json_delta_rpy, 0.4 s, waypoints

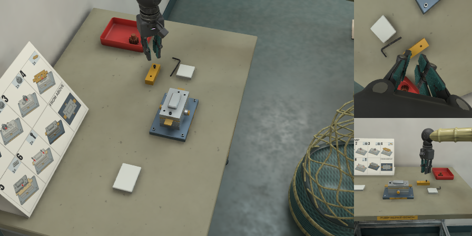R 918 -143 106, 0 0 -100, 96 28 0, 21. Camera 931 1039 1132, -6 -65 -76, -100 8 0

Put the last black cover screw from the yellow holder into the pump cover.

{"arm": {"position": {"x": 2.4, "y": -25.3, "z": -32.7}, "rotation": {"roll": -0.4, "pitch": 0.2, "yaw": 8.0}}}
